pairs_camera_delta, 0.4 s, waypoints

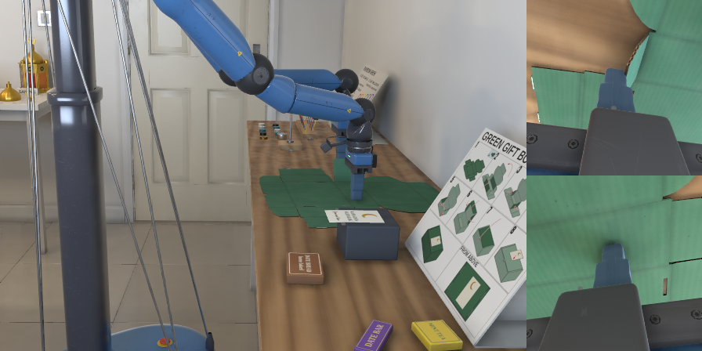R 250 52 1666, -2 97 26, 12 26 -96, 0. L 232 -55 1852, -2 96 27, 11 27 -96, 0. Base. Camera 1304, 2 -96 -27

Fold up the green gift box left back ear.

R: position x=+0 y=+4 z=-1 rotation rx=+0.2 ry=+0.1 rz=+0.1 | L: position x=+9 y=+18 z=-52 rotation rx=-0.2 ry=-0.3 rz=+0.9 | base forward=+0 left=+0 turn_left=+0.0
